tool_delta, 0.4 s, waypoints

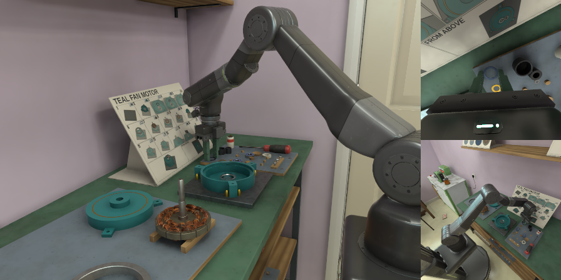R -7 379 1088, 0 100 0, 71 0 70, 33. Base. Camera 403, -1 28 96, 100 3 0

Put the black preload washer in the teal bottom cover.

R493496464500500500467 B500500500
